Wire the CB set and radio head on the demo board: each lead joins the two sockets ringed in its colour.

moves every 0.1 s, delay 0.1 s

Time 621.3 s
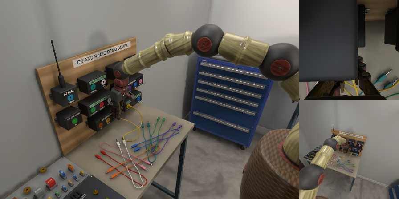C531 R458656471484598510554500584018e553541421

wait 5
R502498499
hold
hold
hold
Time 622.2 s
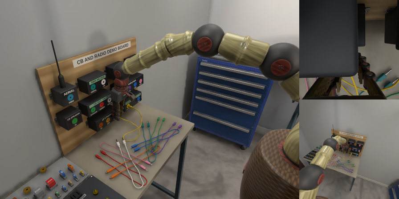C531 R458656471484598510554500584023e554540421

R505490496500500500496
R509482492
R515472483500498500500
R520467474500493500500
R523463465500481499500
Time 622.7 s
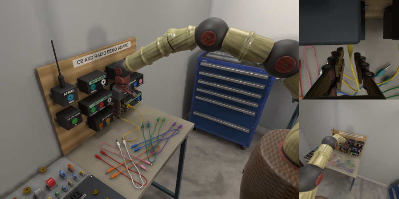C531 R461649466484598510552500585019e558529416

R525464460499469498500
R525474454499462497500
R523487452499460498500
R520513458499460499500
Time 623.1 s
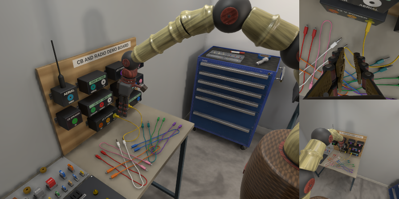C531 R470637452482598504519499598019e566516411

R516536470498460500500
R516554484498462501500
R515557495499467502500
R518553502499480502500
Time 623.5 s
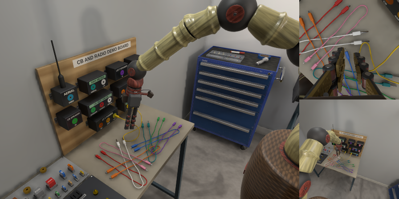C531 R477652439483598492459500591019e564521411

R519545503499491502500
R515533502500498501500
R510522501
R505510501
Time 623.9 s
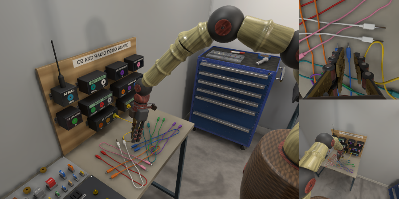C531 R483670440483598490448500585019e562528414

hold
hold
R501498501
hold
R501501501
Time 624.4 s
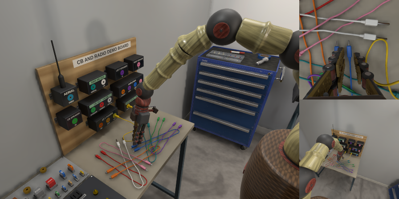C531 R484672440483598490448500585019e562529414

R501505500500499500500
R501510500500498500500
R501512500
R501510501
